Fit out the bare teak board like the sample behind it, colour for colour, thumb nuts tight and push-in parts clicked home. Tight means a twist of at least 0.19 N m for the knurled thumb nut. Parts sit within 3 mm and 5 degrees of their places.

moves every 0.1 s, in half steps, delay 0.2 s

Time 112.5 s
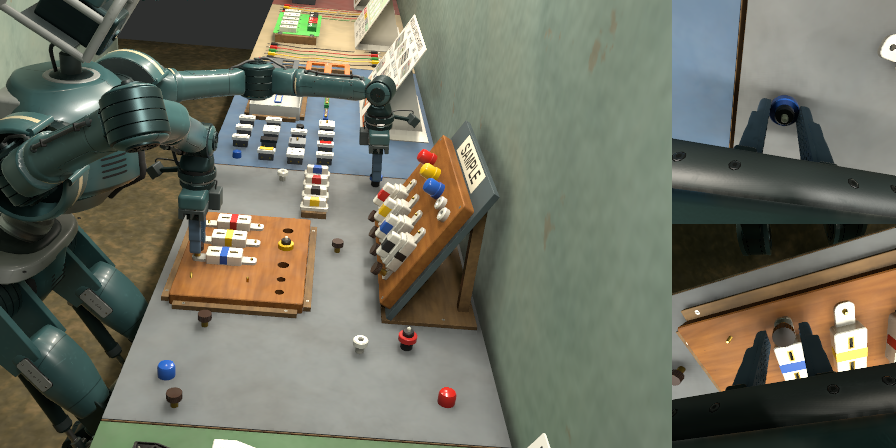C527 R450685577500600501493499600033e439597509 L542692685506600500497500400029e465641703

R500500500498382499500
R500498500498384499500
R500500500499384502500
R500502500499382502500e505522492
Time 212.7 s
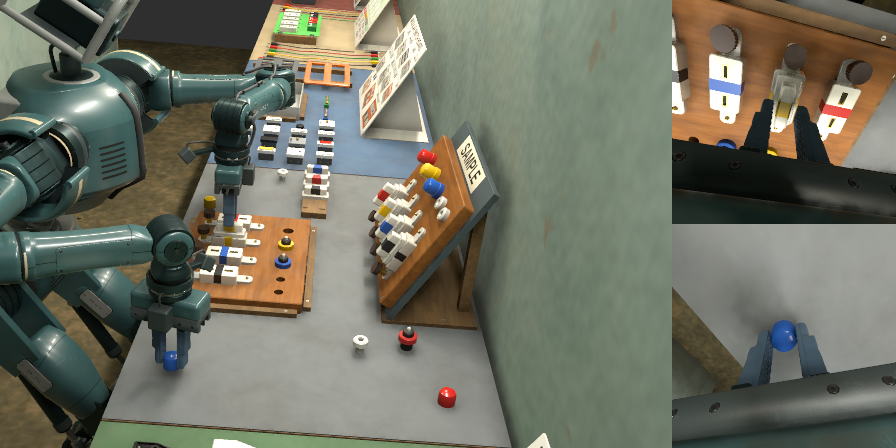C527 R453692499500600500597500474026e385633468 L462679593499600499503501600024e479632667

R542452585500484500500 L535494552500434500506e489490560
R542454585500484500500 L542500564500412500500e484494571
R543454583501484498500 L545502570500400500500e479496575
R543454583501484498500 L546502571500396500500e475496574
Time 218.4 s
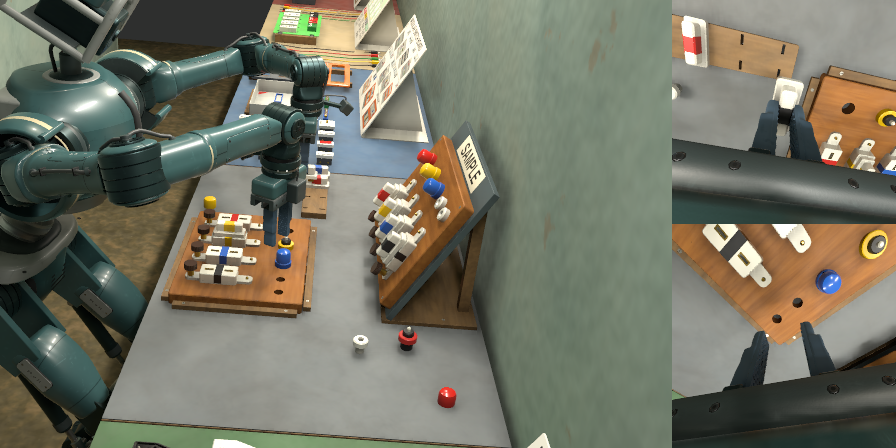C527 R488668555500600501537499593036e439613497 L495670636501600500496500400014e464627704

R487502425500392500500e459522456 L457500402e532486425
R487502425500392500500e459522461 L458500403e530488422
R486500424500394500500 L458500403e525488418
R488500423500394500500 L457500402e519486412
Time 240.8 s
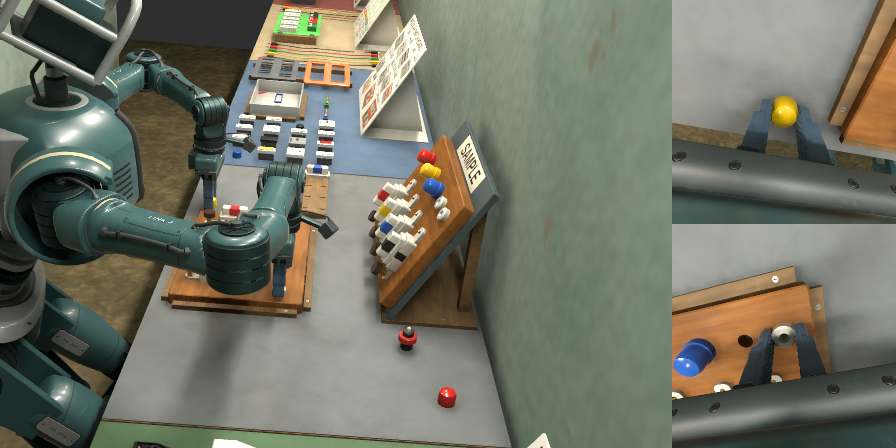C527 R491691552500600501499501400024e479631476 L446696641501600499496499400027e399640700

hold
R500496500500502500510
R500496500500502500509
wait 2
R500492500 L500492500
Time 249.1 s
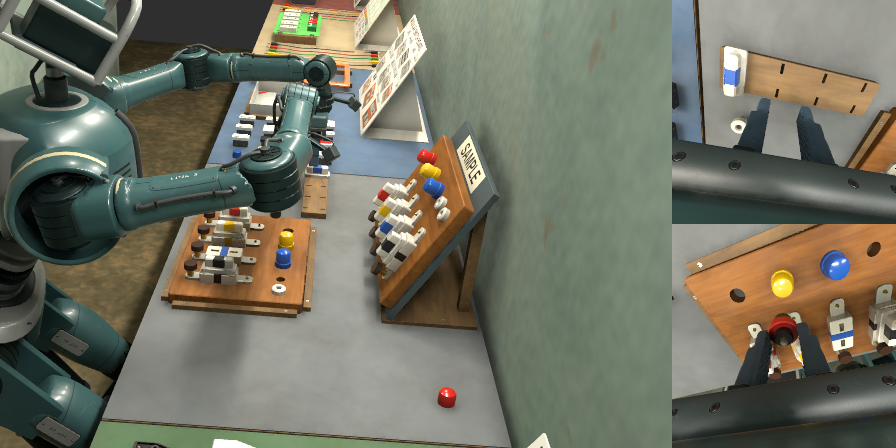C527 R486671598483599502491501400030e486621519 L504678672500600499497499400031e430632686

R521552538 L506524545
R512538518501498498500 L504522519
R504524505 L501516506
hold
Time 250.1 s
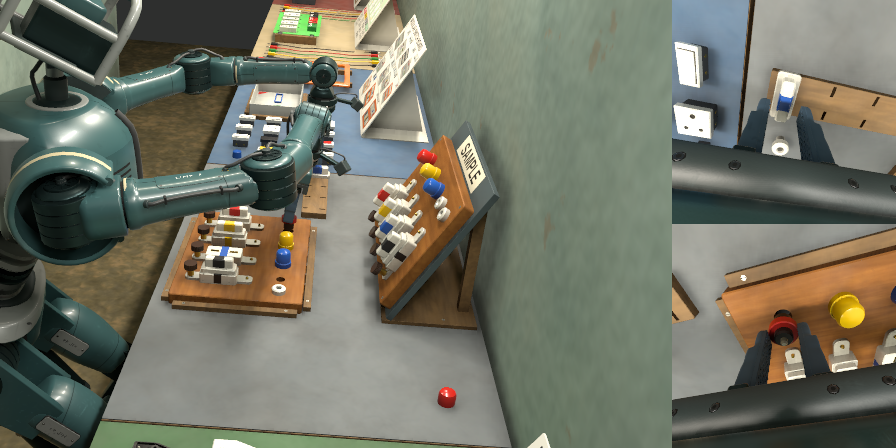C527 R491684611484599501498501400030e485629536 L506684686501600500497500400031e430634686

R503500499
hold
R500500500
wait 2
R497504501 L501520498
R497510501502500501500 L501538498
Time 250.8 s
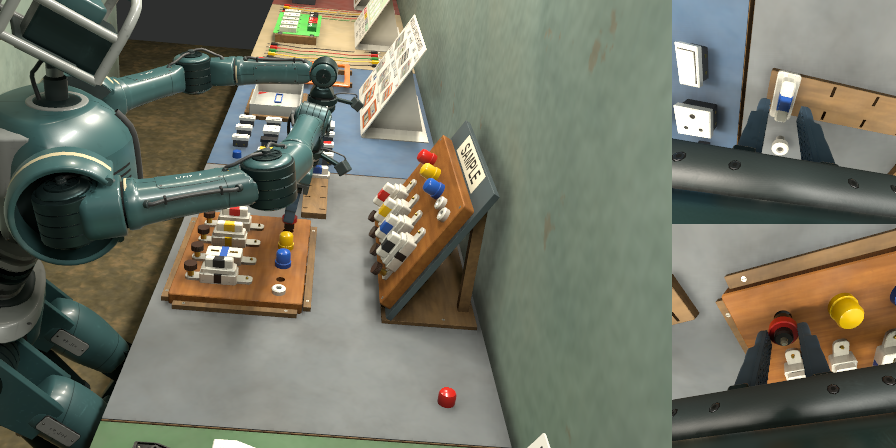C527 R491684611484599501498501400030e485629536 L506684686501600500497500400031e430634686

R499516502 L503536499
R500518500 L500520500
R500512500 L500508500
hold
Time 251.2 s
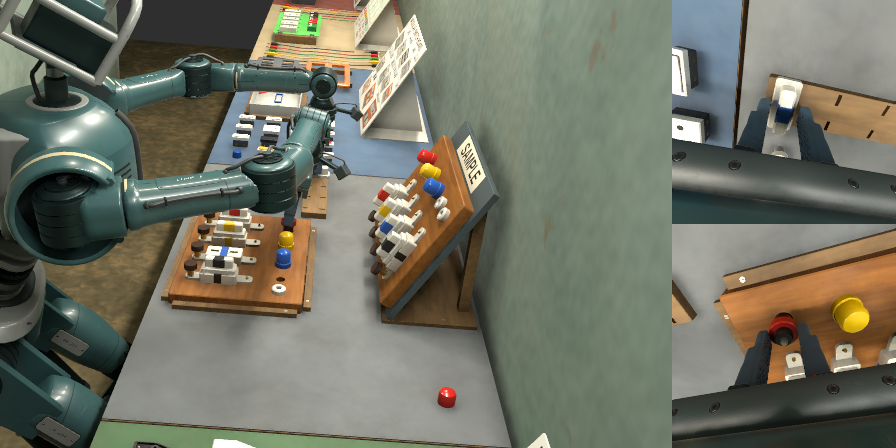C527 R491687611484599502498502400030e485630536 L506690686500600500497500400031e430637686

hold
hold
R497520501 L500500500500500500469
R497534501
R497540501
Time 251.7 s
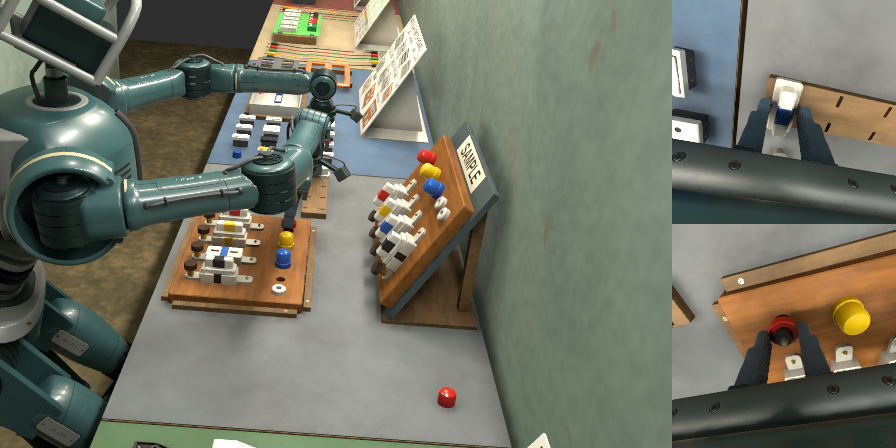C527 R491687611484599502498501400030e485631536 L506691686501600500497500400031e430637686

R497538501
R497538501
R497528501
R498518499
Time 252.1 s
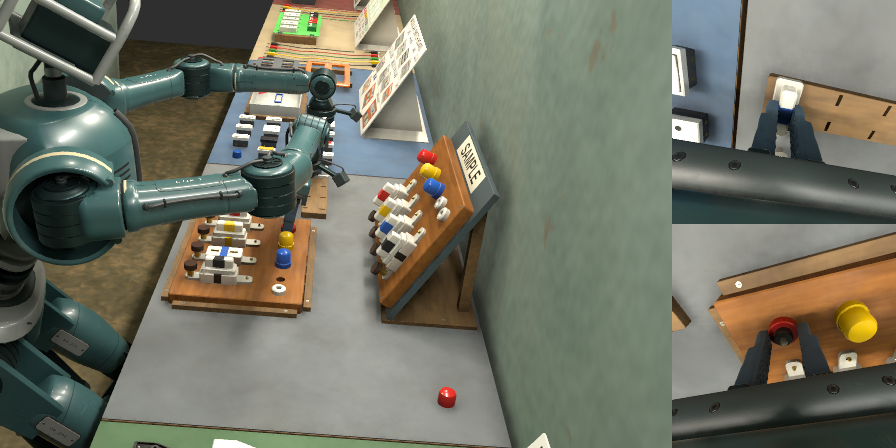C527 R491690611484599502498502400030e485632536 L506691685501600500497500400014e430637686

R500506500
R500500500
R500496500
hold
hold
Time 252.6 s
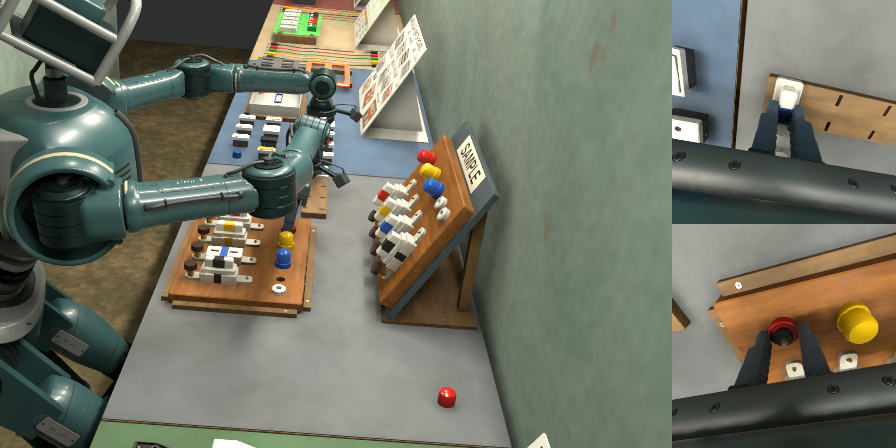C527 R491690611484599502498502400030e485632535 L506691685501600499497499400014e430637686

R500496500498500499510
hold
hold
hold
R500492500 L502492501
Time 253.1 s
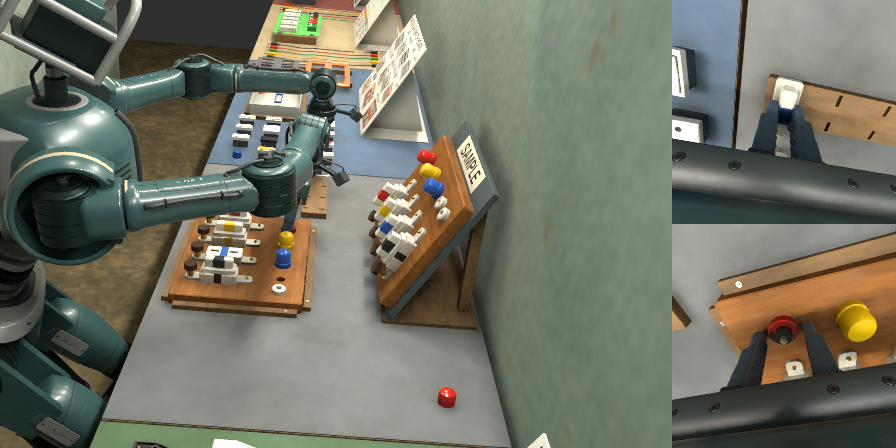C527 R491690611484599502498501400040e485632536 L506691686501600500497500400014e430637686

R500478500 L500476500
R501460498 L498454492
R502444494e498468496 L492436480
R504444476500502500500e501464477 L483430460
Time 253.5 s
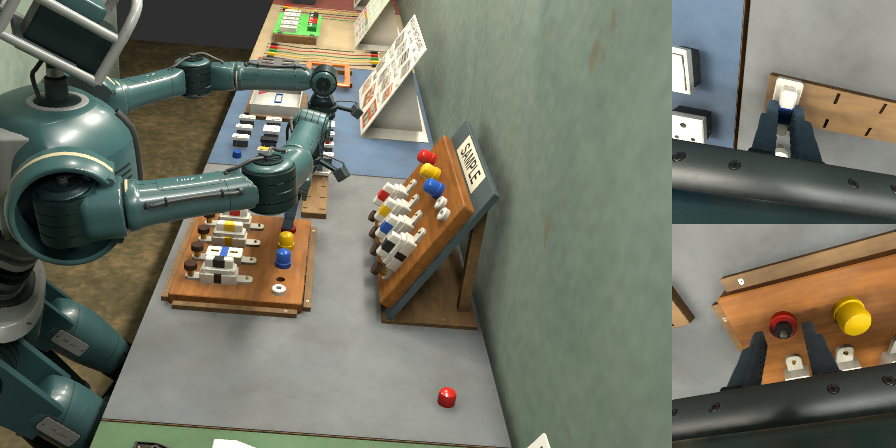C527 R491686611484599502498501400040e485631536 L506687685501600500497500400014e430636686

R505460448499504497500 L475430436
R510478423499506497504 L469446420e486478507
R517490406499510494500 L468470414e489482505
R519500398498512492500 L466490413
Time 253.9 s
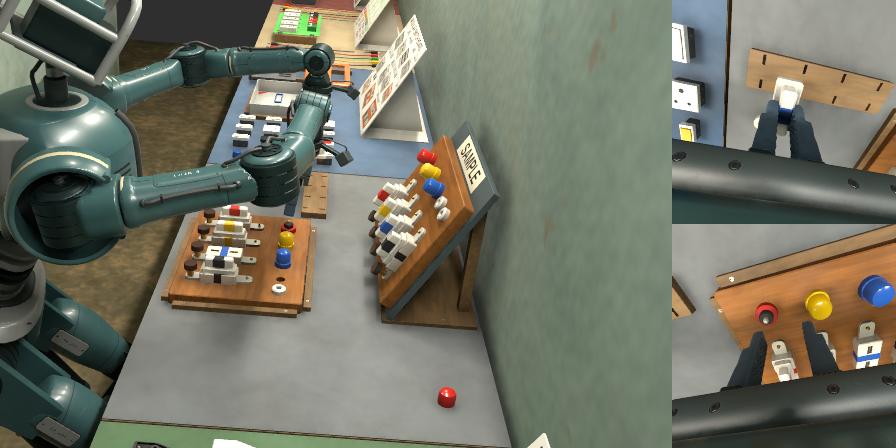C527 R492676603486599502496501400042e486624530 L502672675501600500497500400014e428631687

R523502396498510492500 L465498415
R527500398498510492500 L465500415
R531500398497512493500 L466500413
R534500398497512493500 L467500411
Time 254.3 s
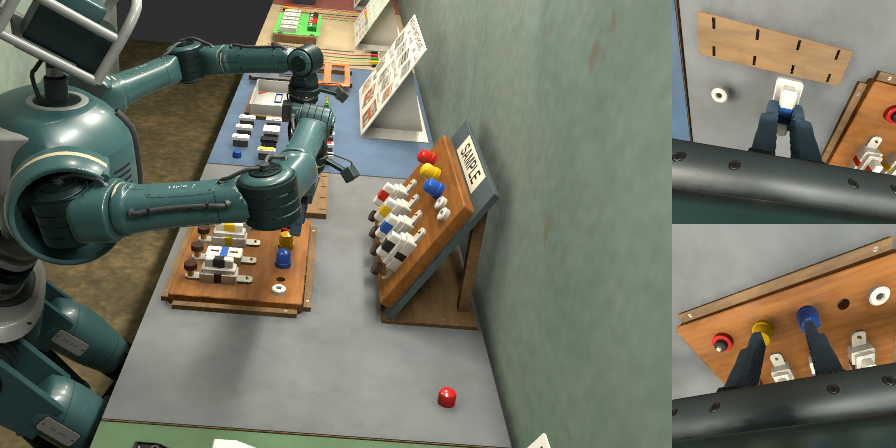C527 R497675580492600502488501401044e487622508 L494670656501600500497500400014e427629688

R537500400498512492500e474498416 L466500413e516492487
R540500402498512492500e471498424 L466500413e517490485
R544500404497512493500e470504433 L466500413e526492479
R548502405496512492500e472506441 L468502414e529494474
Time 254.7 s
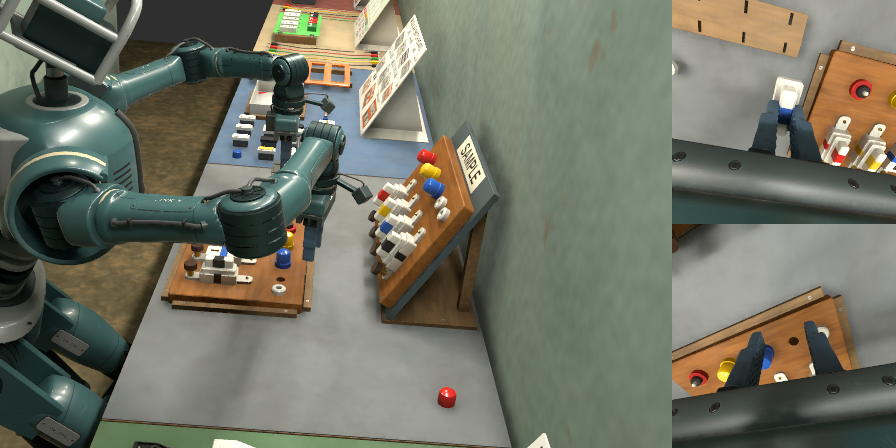C527 R506675558498600502478501402044e483623488 L486670636501600500497500400014e429628686

R553500405496512492500 L468500414e531494470
R553498408496512492500 L466500413e534494467
R557500410497512491500 L466500413e535490461
R561500411497512491500 L466500413e536488457
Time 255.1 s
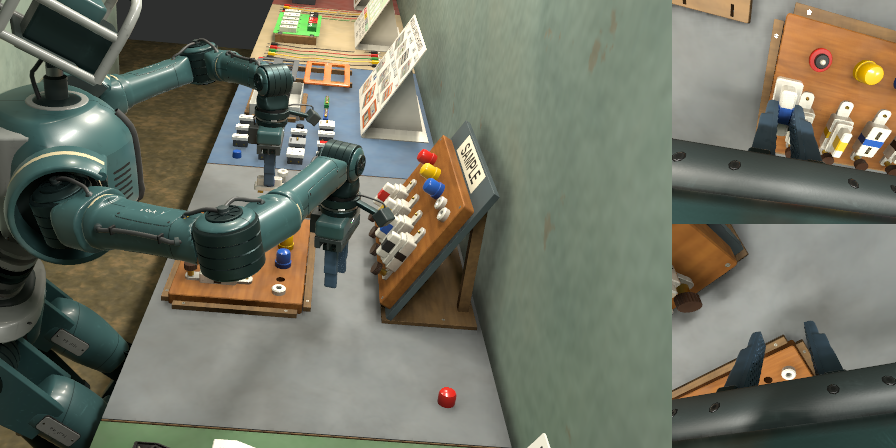C527 R517675537504600499469501405044e476624474 L479670617501600500497500400014e436626680

R564500413497512493500 L466500413
R568498415496510492500 L468498414
R570500419496510492500 L467500416
R573506421497512491500 L467506416
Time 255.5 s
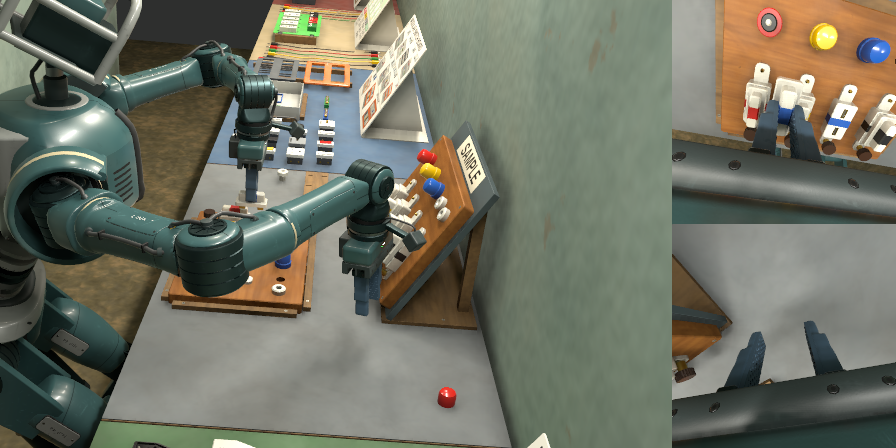C527 R531675517510599496461500408044e472626467 L471670598500600499497499400014e444624670

R574516424497512491500 L468516417
R576526428496512492500 L474526430
R578534432494510494500 L481534452
R567534446496508495500 L489534473
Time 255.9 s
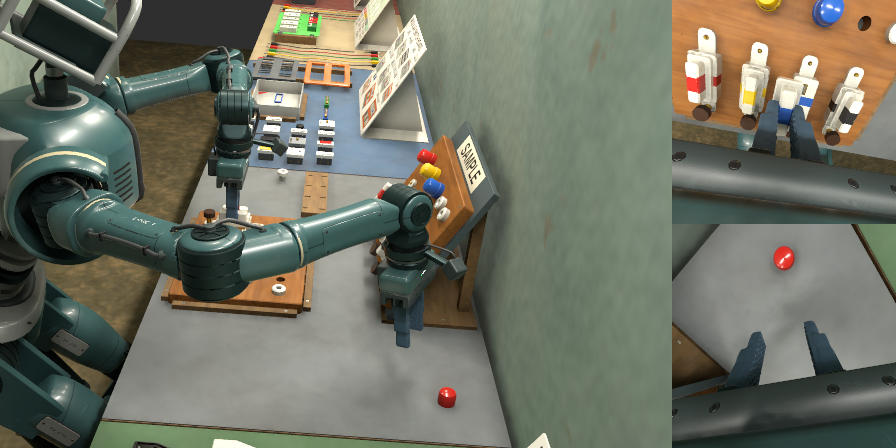C527 R547677500515599493453501412044e472627467 L464672579500600499497499400014e452623656

R546526463498504496500 L495524489
R527514482498502496500 L498514499
R512506493
hold
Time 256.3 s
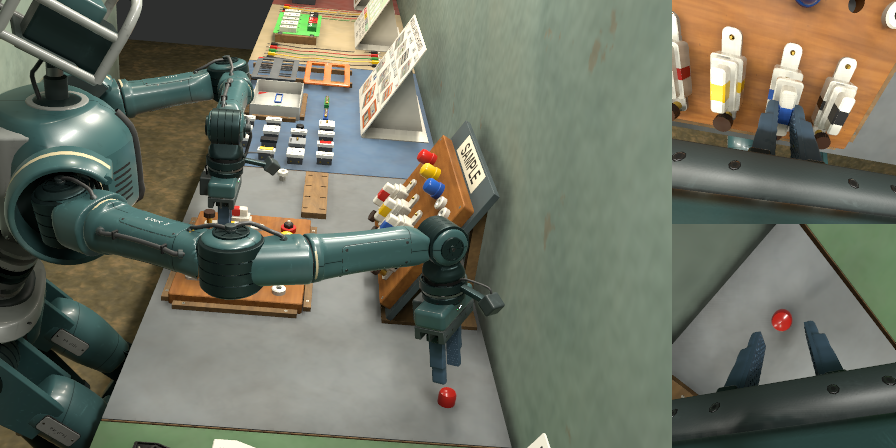C527 R560684488517598489449500414044e477631473 L461678574500600499497499400014e455625650

hold
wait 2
R502518504 L500504500498502499500
R503536507 L500508500e499500502
R502546504 L499514502e499500502
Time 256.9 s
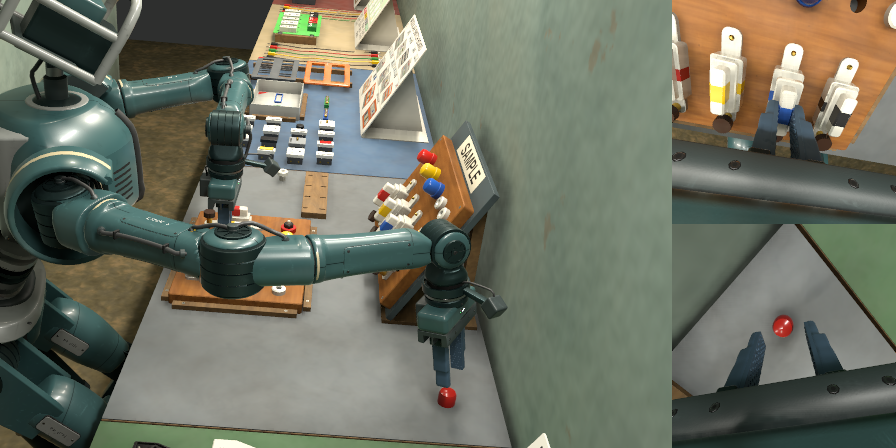C527 R560684488518598489448500414044e478631474 L462679574500600499497499400014e455626650

R502544501 L500516500
R500532500 L500510500
R502518501
R500508500
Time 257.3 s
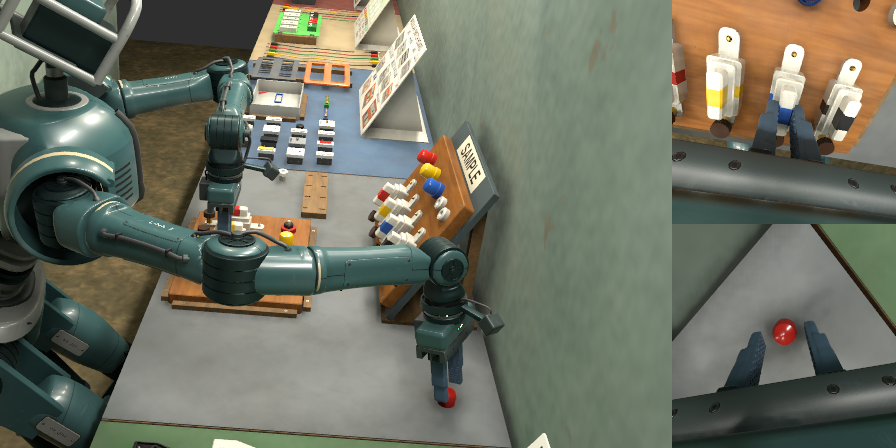C527 R561693489518598489448500414044e478635475 L461681574500600498496498400014e455626651

hold
hold
R500500500501500498460 L500516500
R500500500501500498460 L500530500
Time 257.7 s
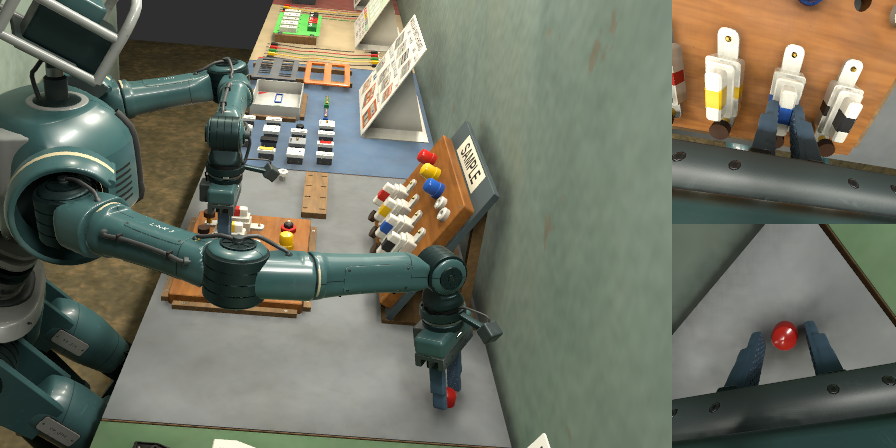C527 R561696489518598489448500414044e478636475 L461681574500600498496498400014e455627651

R500500500500500500460 L500534500
R502502501499500502467 L500534500
hold
hold
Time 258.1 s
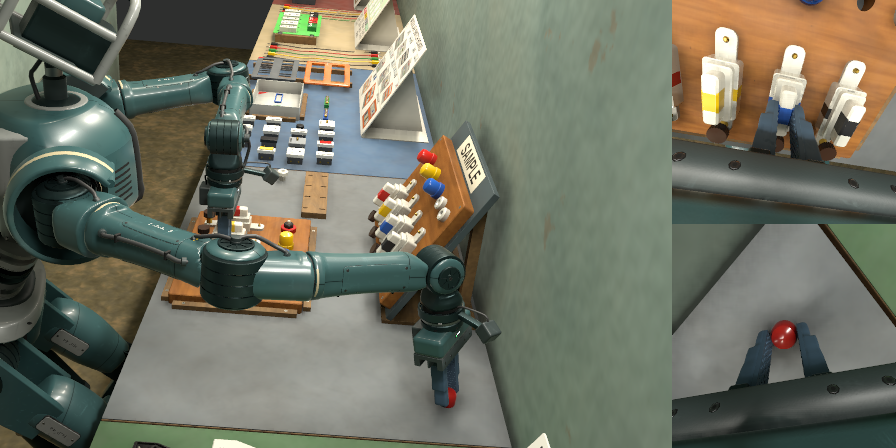C527 R561695489519598489448501414028e478636474 L461683574501600498496498400014e455628651

L500520500
L500508500
L500502500
R501502498 L500498500
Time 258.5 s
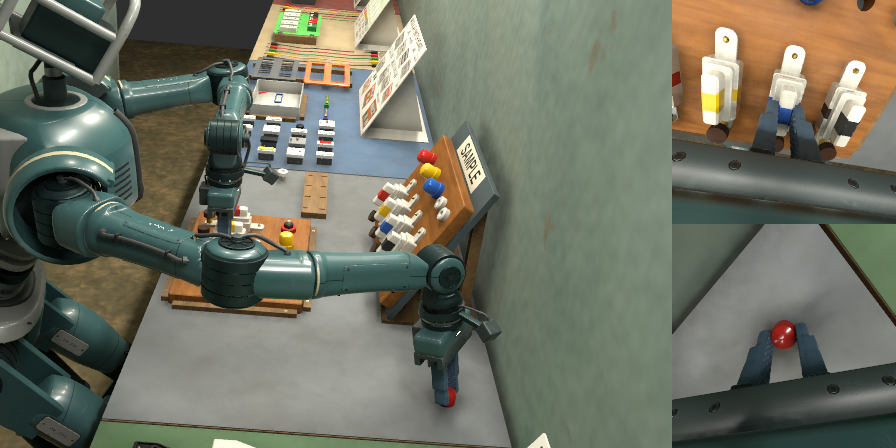C527 R561695489519598489448500414027e478636475 L461683574501600498496498400014e455628651

hold
hold
R500496500 L500498500500500500510
R497490501
R486480510500498500500e493484488
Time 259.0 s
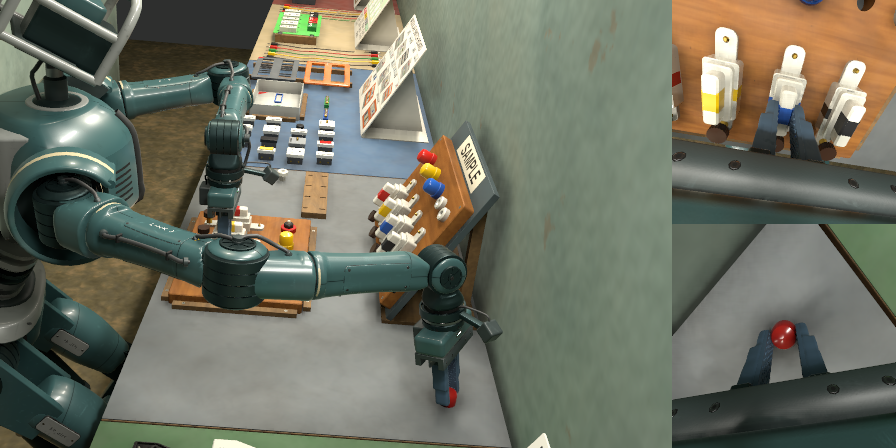C527 R561695489518598489448500414027e478636475 L461683574501600498496498400014e455628651

R471476522e482478476
R451474542500494500500
R433476559500492500500 L500498500
R424474568502490501500 L500486500
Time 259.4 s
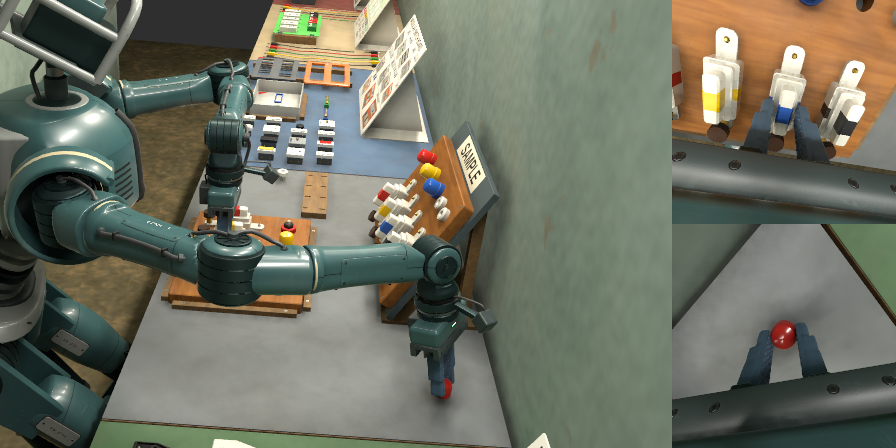C527 R558691492519598489449500414027e476633472 L462683574501600498496498400024e455627651

R424474572501490503500 L500474500
R425474578501488503500 L502462504
R427476581500488500500 L502460511
R432476582500488500500 L507474536502500501500
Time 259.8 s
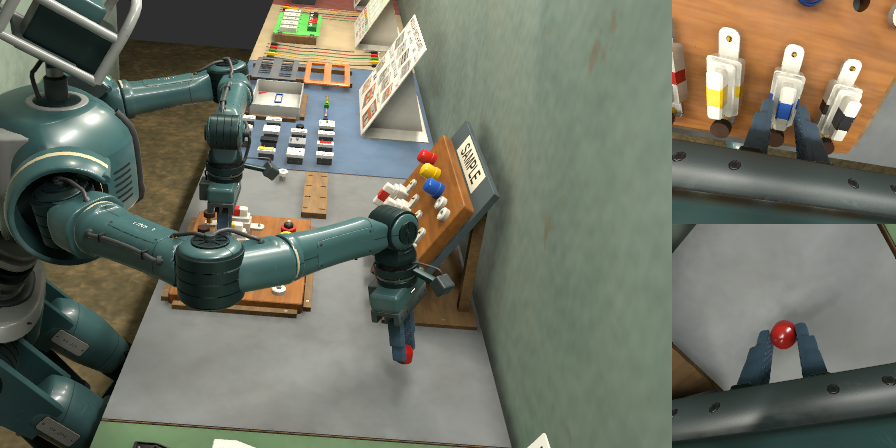C527 R542686506519598490455500410027e471630465 L461680574501600498496498400024e455626651

R432476585502488501500 L514490562502500501518
R436474590502488501500e515478524 L519498584
R441474590499488502500 L522500598
R442476591499488502500 L523500604
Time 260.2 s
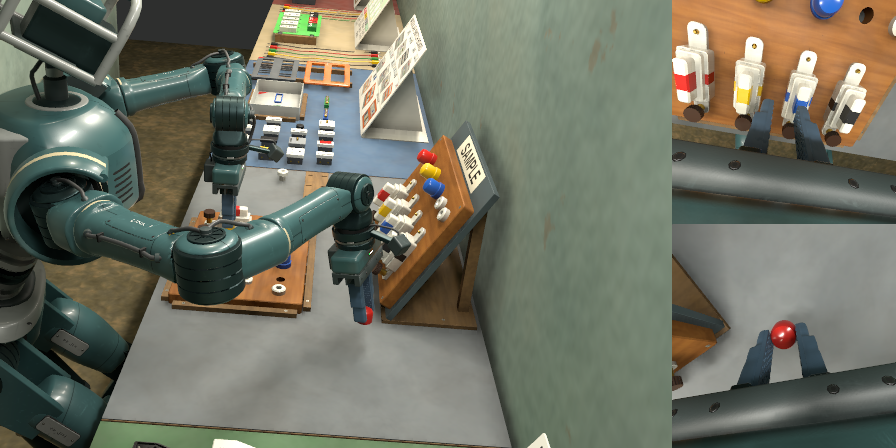C527 R526680524520598493464500407027e471628466 L463674582500600499496499400026e452624657

R447476592502488501500 L521502602e445510576
R450480594502488501500 L521502600e442508570
R453488596500488500500 L522500601e442506560
R457496598500488500500 L524500602
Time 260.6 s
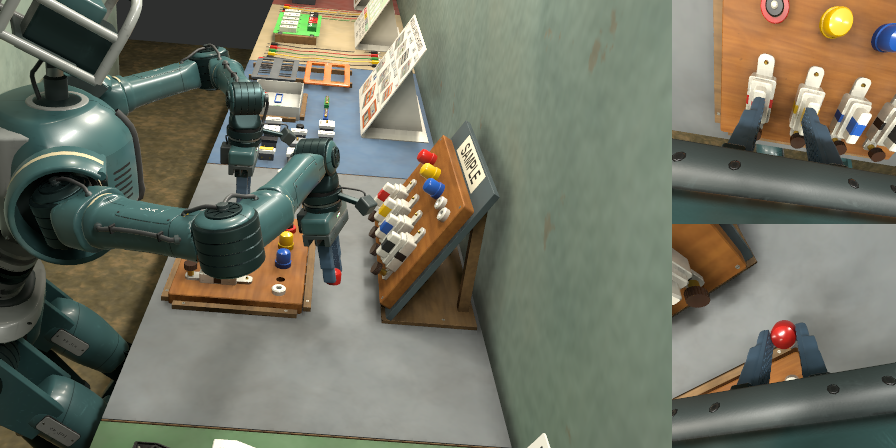C527 R513675544520598494473500404027e477622475 L468674604501600499496499400042e441627675

R460498598500488500500 L524498602
R464500598502488501500e522484586 L522500601
R469500602502488501500 L522500601
R471502603500488500500 L522500601
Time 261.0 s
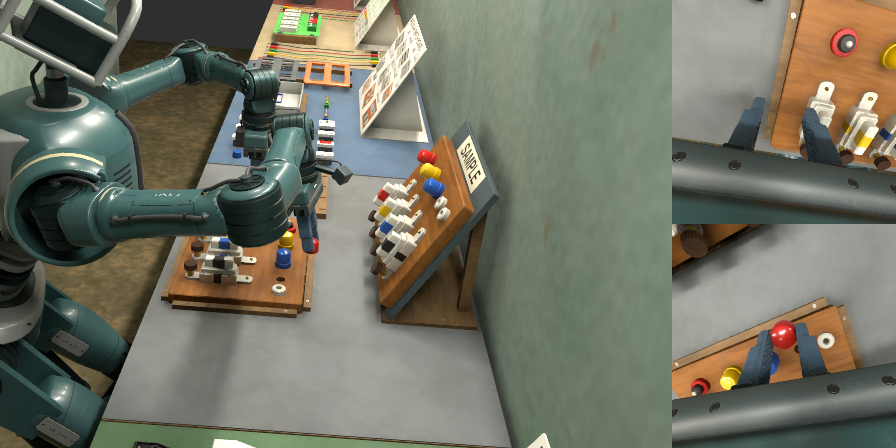C527 R503673565521598496482500402027e483619492 L473674627501600499496499400042e428629687

R472504604501488498500 L522502601
R478510606503488499500 L521502602
R483520602502490501500 L522504601
R486532591500492500500 L524514602
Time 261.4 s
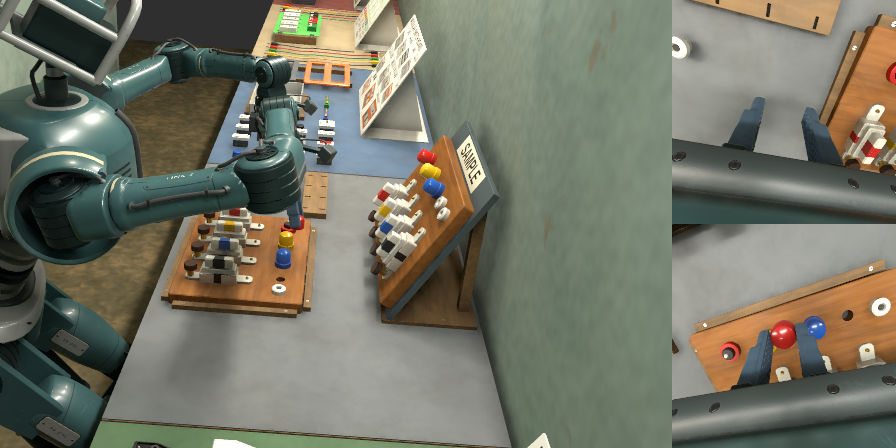C527 R495673588521598498491500400027e486617514 L478674650501600499496499400042e418631694

R489538574501492498500 L523526599e483506508
R495530547 L519538587e489506505
R498518521 L515540572
R499508504 L509532544
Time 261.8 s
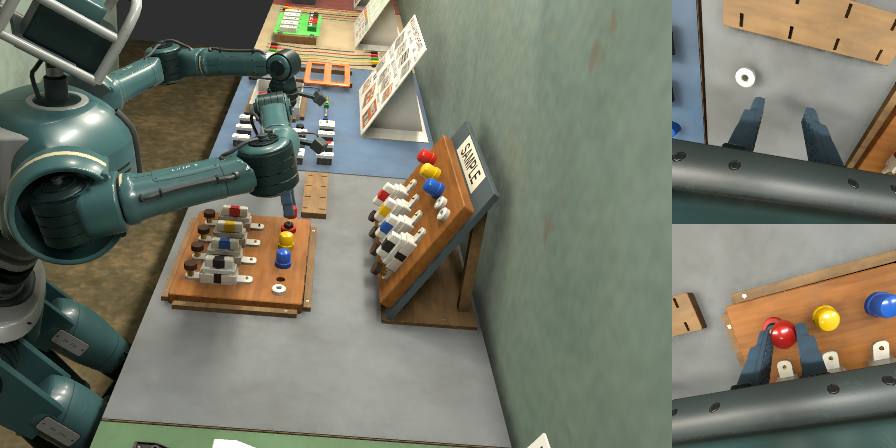C527 R492680608520598500497500400027e484621533 L484678672501600499496499400042e412633696

L506520520
R501500498
L500502500
hold
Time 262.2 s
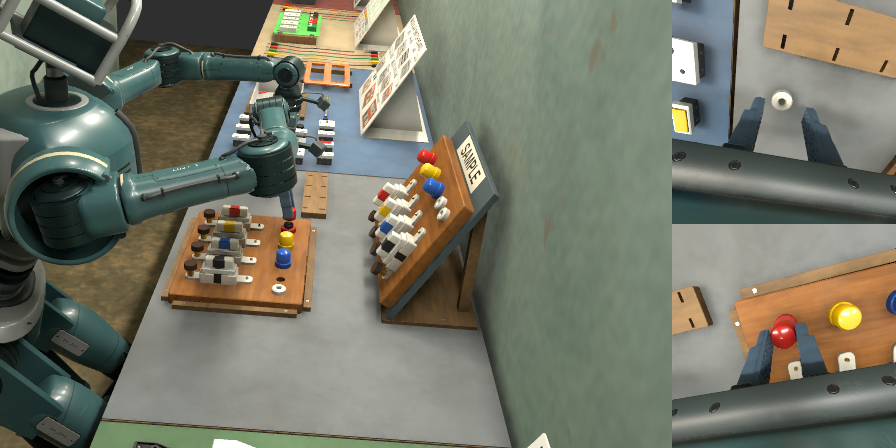C527 R491682611521598500498501400027e484623535 L486684683501600499496499400042e411635697

hold
R500506500 L498522499502500501500
R498512499 L494544498
R498520499 L496540499
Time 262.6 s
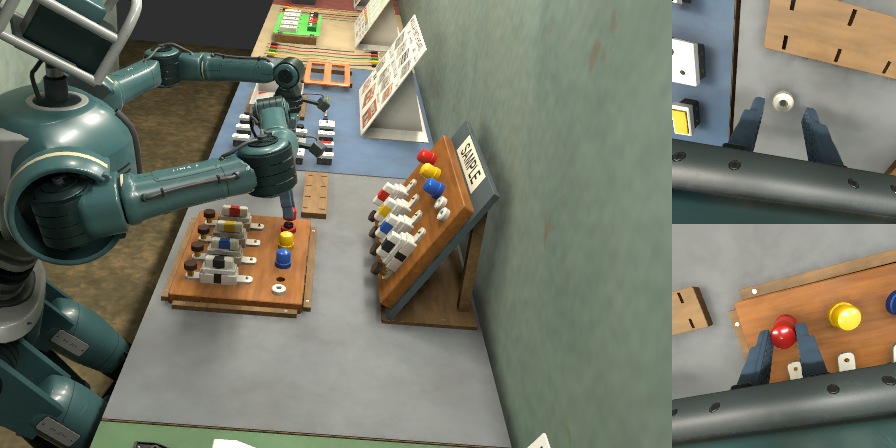C527 R492682611521598500498501400027e484623535 L486685683501600500496500400042e411635697

R500524500 L497522501
R500518500 L500508500
hold
L500500500
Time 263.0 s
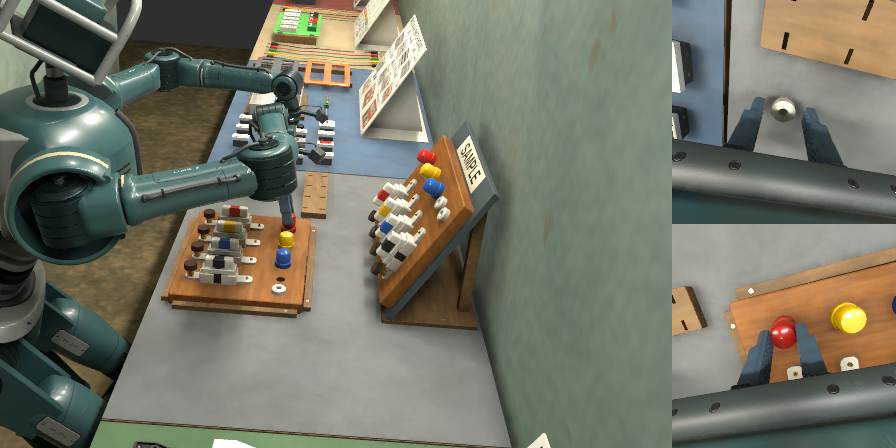C527 R491686611521598500498501400027e484625535 L485692683501600500496500400042e411638697

hold
R501502498 L500500500499500502460
R501512498 L500500500499500502460
R503522499 L500500500500500500464
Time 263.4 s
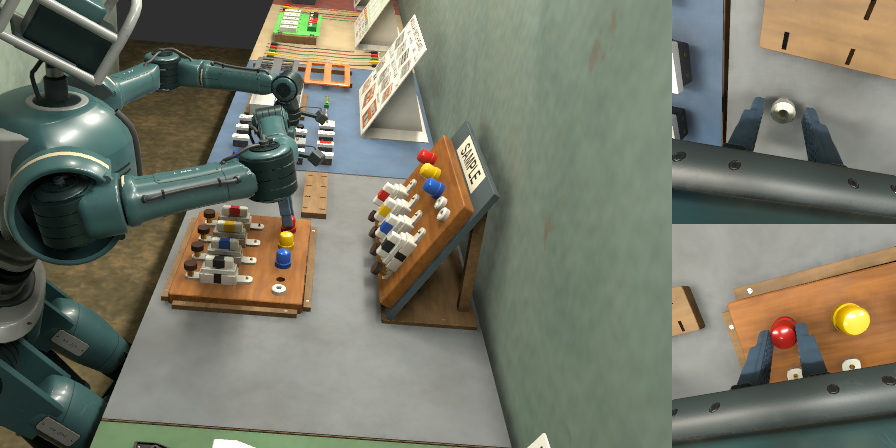C527 R491687611521598500498501400027e484625536 L485692683501600500496500400040e411638697

R503528499
R503534499
R503534499
R503532499
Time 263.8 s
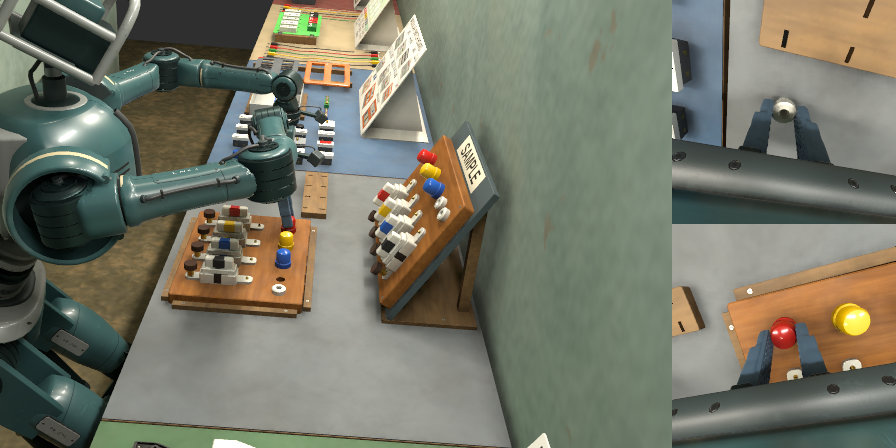C527 R491687611522598501498501400027e484625535 L485692683500600500496500400025e411638697

R503520499
R500508500
R500502500
R500498500
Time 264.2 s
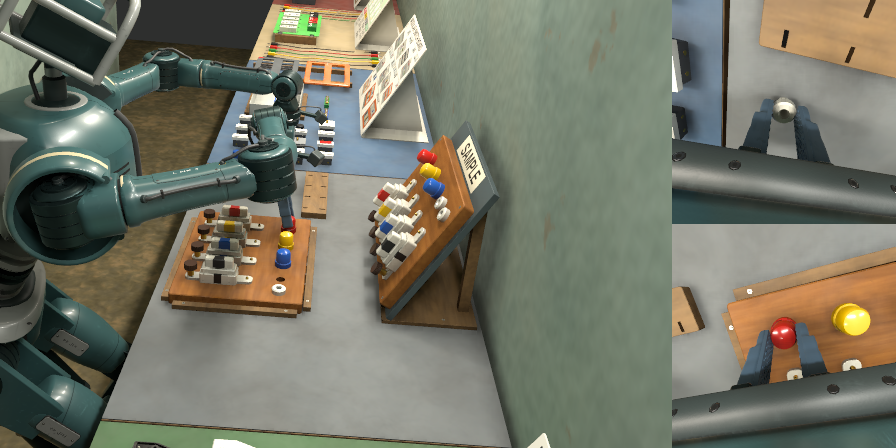C527 R491687611522598501498501400027e484625536 L485692683500600500496500400025e411638697

hold
hold
R500498500500500500510
hold
hold
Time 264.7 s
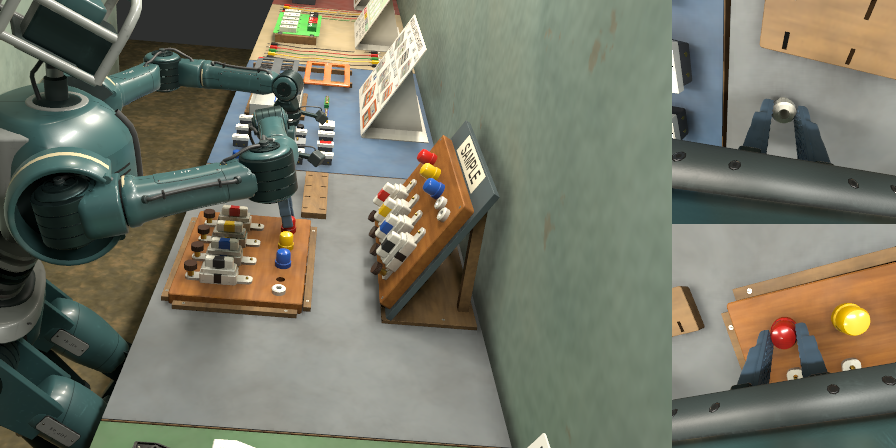C527 R491687611521598500498501400026e484625535 L485692683500600500496500400025e411638697

hold
R500496500 L499498497
R500486500 L500490493
R501474498 L502480475500504500500
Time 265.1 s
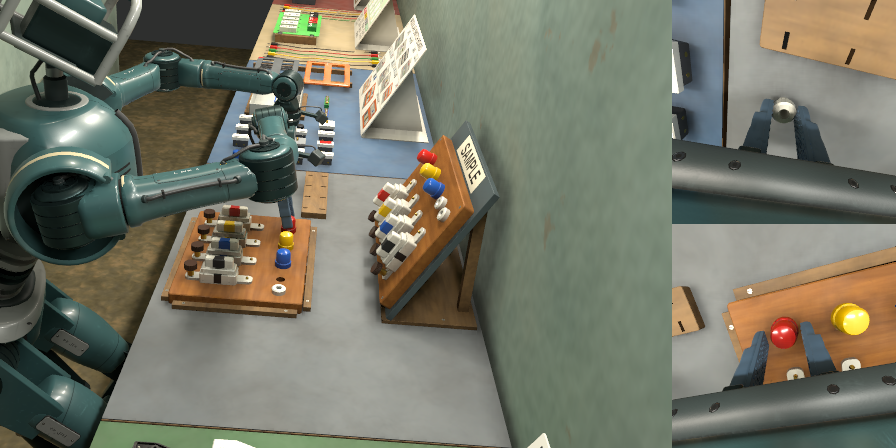C527 R491687611521598500498501400036e484625535 L485692683500600500496500400025e411638697

R502466494 L502474449500508500500
R504462479 L505470424500512500500
R509460453499500502500 L505470405500516500500e532482485
R518460428499500504524 L505470398500518500500
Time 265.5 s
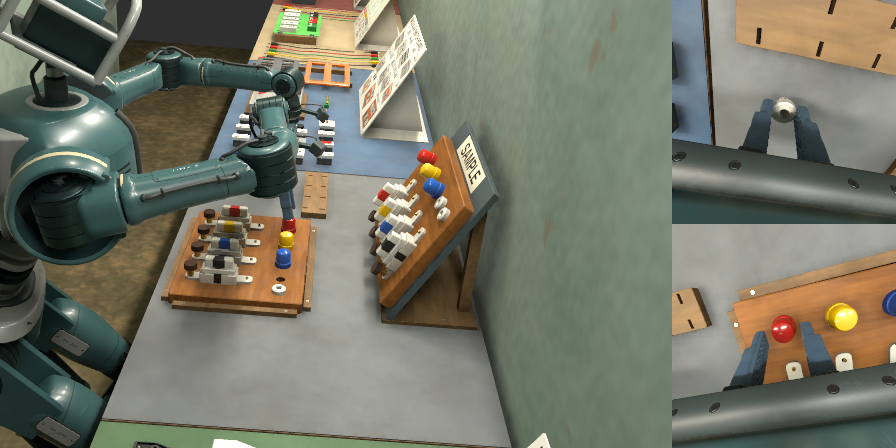C527 R492681610521598501498501400036e484623535 L485688675500600500492500400025e412637696

R522460412501500506500 L504470395500520500500
R522460404501500506500 L504470395500520500500
R520460403498500506500e495482406 L503470397500520500500
R520460403498500506500 L503470397499520502500
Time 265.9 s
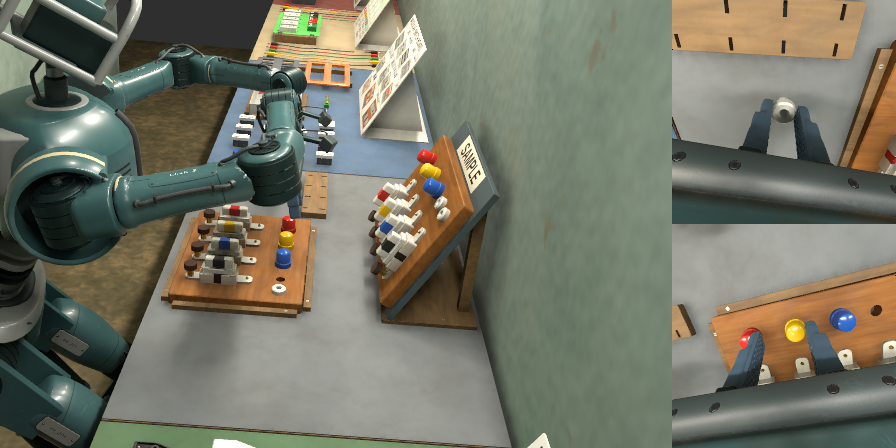C527 R496671593518598501498501400050e486619520 L486681652501600500478501403025e421634692

R520460403500500507500 L504470395497520501500
R523460403500500507500 L504470395498520499500e556478448
R523460403498500506500 L503470397500520500500e555474443
R520464403498500506500 L505474398500520500500e553478437
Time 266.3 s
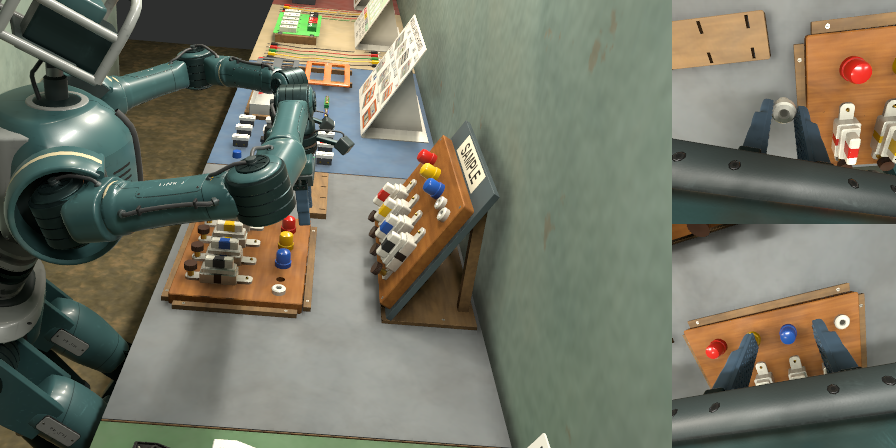C527 R501662572514599501498501400060e484616499 L487674629500600500463500407025e433631684

R520470403500500507500 L506482396500520500500e552486431
R523480403500502507500 L504490395500520500500e547486428
R523492403498502506500 L503496397497520501500
R522498404498500506500 L505500398497520501500
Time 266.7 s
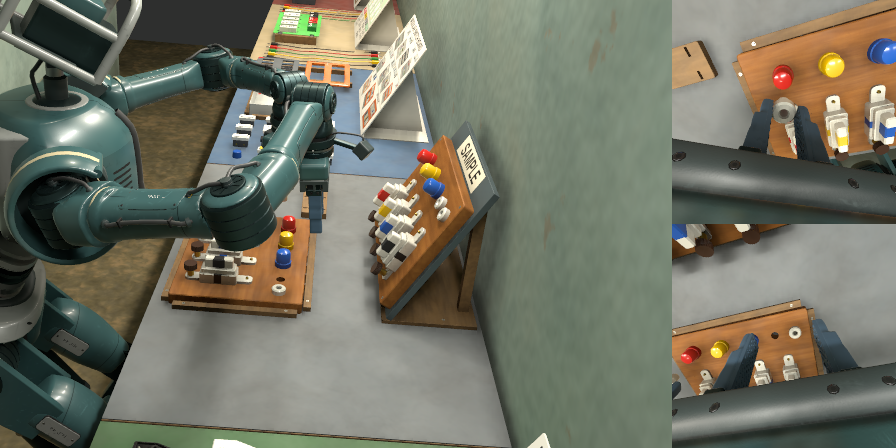C527 R506655550509600501498501400060e478616481 L488669606500600500449500414025e445626670

R522500404498500506500 L506500396500520500500
R522508402498500506500e465514448 L504504395501520498500
R522516402498500506500 L503512397498520499500
R521526411499500504500 L503528404498518499500
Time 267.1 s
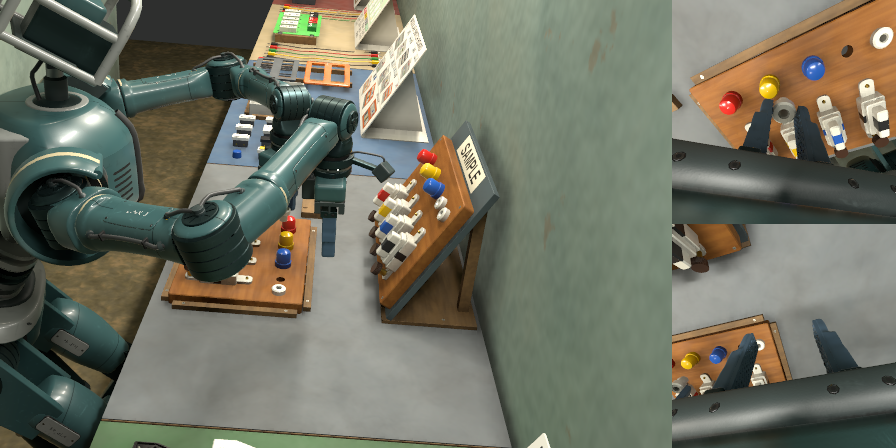C527 R512654528504600501498501400060e471620468 L489669583499600500436500423025e454625652

R517536423499500504500 L504544417500514500500
R513534444 L504552440500508500500
R507524471 L501554469498504499500e506520473
R504514491500500500500 L500546488
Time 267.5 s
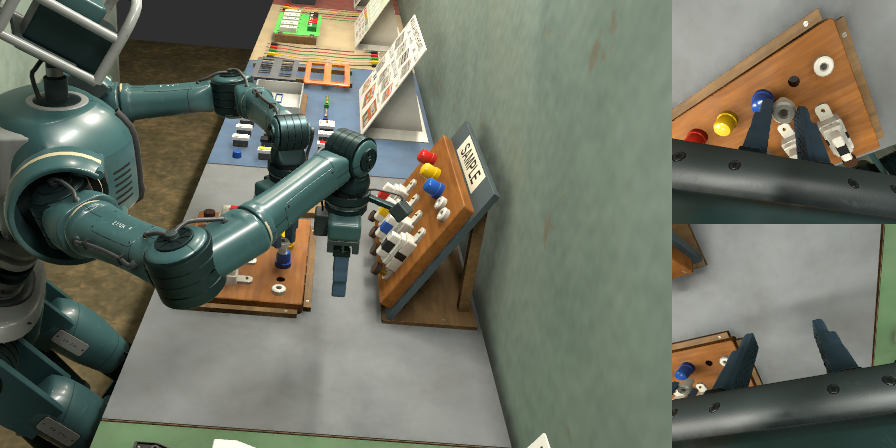C527 R516661509500600500498500400060e464625459 L490676563499600500427499431025e459627633

L499530497
L500516500
hold
hold
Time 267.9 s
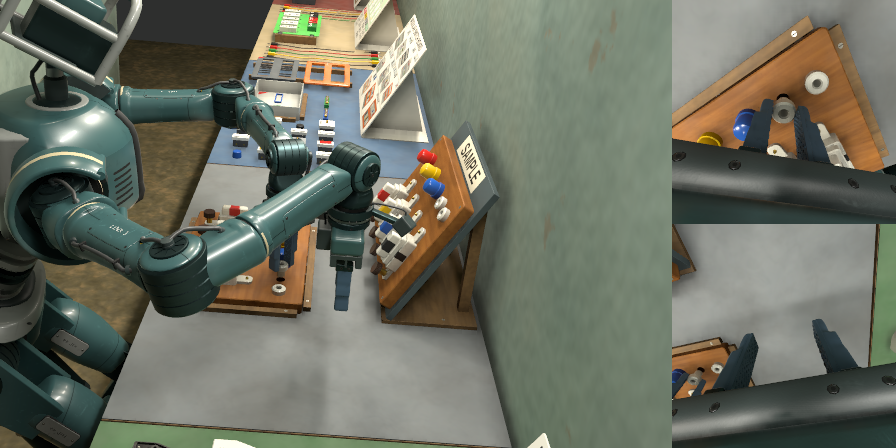C527 R517663507500600500498500400060e463627457 L490685560500600499426499432025e460631630

hold
L499504502
L499508502
L500516500
L500520500
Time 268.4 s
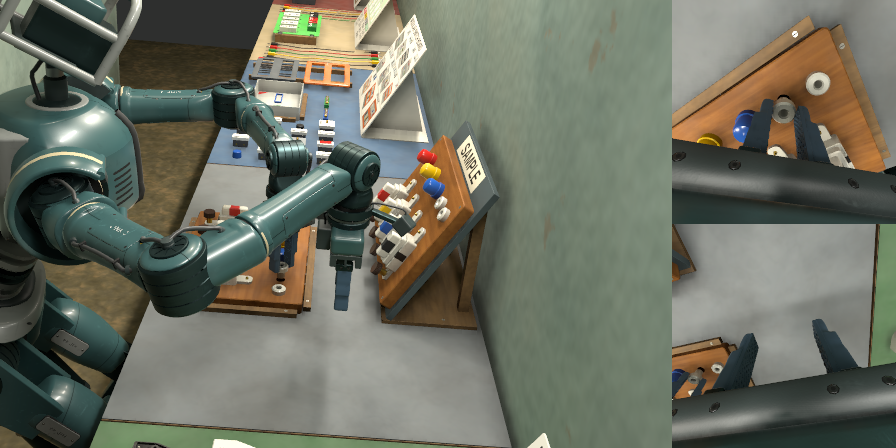C527 R517663507500600500498500400060e463627457 L490685560500600499427499432025e460632630

L500514500
hold
hold
L500514500
